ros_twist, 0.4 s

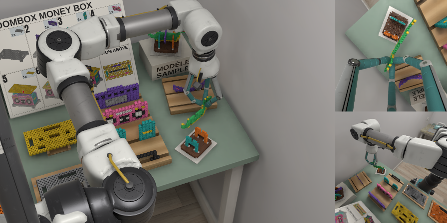R 431 -556 910, 3 -10 -99, 92 40 -1, 1, tips 0 -8 199, 5 5 199, -4 5 198. Base. Camera -527 -46 2101, 61 -25 -75, -37 -93 1

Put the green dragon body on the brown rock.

twist: {linear: {x: -0.031, y: 0.008, z: -0.018}, angular: {x: 0.00, y: 0.00, z: 0.08}}
gripper: {position: 0.000}
thumb: {thumb_x: 0.000, thumb_y: 0.000, thumb_z: 0.000}
index: {index_x: 0.000, index_y: 0.000, index_z: 0.000}
middle: {middle_x: 0.000, middle_y: 0.000, middle_z: 0.000}
cmd_vel: {linear: {x: 0.000, y: 0.000}, angular: {z: 0.000}}
